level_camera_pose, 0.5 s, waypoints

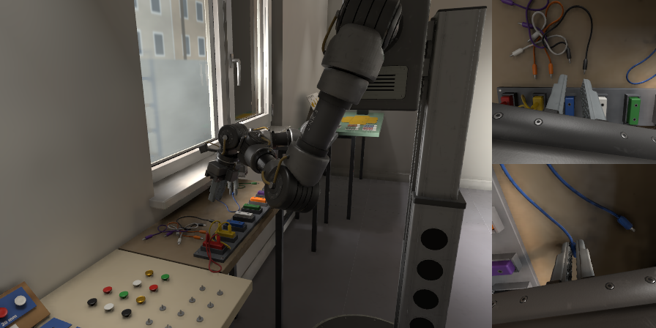R -61 468 1256, 1 100 9, -97 -1 24, 8. L -106 390 1008, -31 95 10, 57 10 81, 22. Base. Camera 1235, -1 27 96, 100 2 0
R485617564501600509403499524008 L474597502469595510557510581022 B500500500

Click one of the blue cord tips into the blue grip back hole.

R484603559481598506413480546000
